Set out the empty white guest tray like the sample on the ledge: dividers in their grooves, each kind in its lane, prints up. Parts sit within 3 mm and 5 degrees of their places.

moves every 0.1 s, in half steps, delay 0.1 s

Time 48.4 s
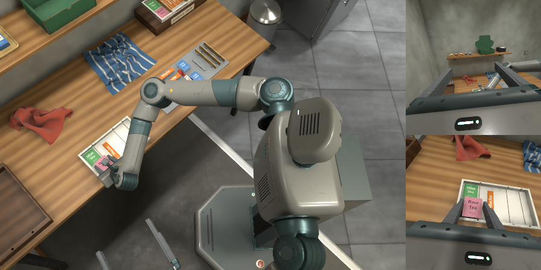C566 R420864369450571549570500571057e482780408 L468728275446507584583489555128e537793184

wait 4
R500512503500498500500
R497526502
R498536501
R498536501
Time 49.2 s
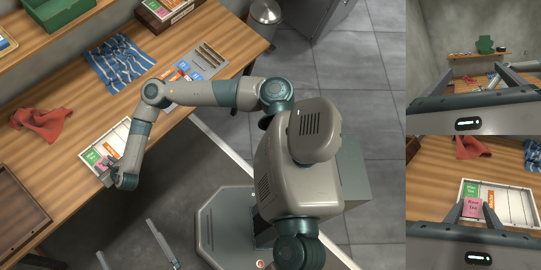C566 R420868370450571549570500572057e482781407 L468728275446507584583489555128e537793184

R501526502
R501514502501500502504
hold
hold
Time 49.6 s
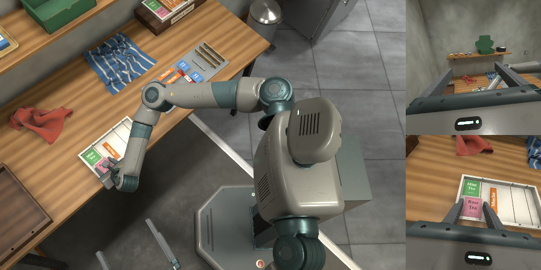C566 R420871369449571549570500572061e483783406 L468728275446507584583489555128e537793184

hold
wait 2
R509482509
R517470517
R538470539
